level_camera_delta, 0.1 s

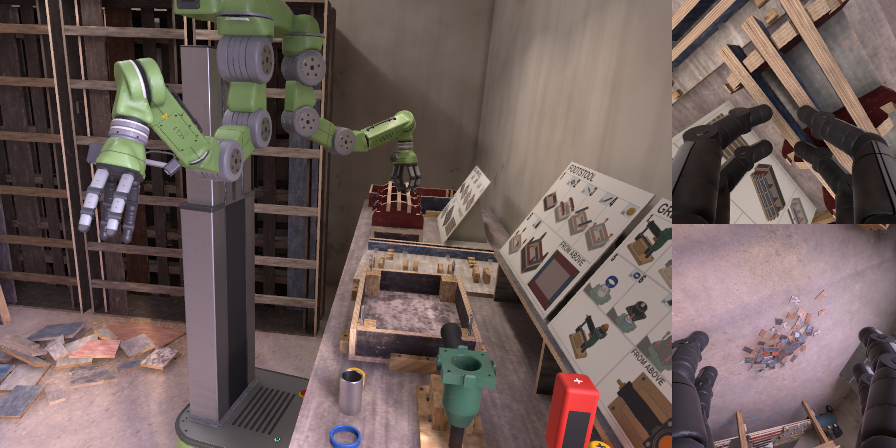R -357 233 733, -10 91 -41, 25 -38 -89, 126, tips 18 -74 147, 18 74 147, -18 74 147, -18 -74 147. L 293 363 1840, 9 99 -10, -70 14 70, 21, tips 19 18 147, 18 -18 147, -18 -18 147, -18 18 147. Base. Camera 571, 1 27 96, 100 -4 0

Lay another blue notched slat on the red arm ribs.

R500500500t500500500i500500500m500500500r500500500 L513502466499519500499t500500500i500500500m500500500r500500500 B500500500
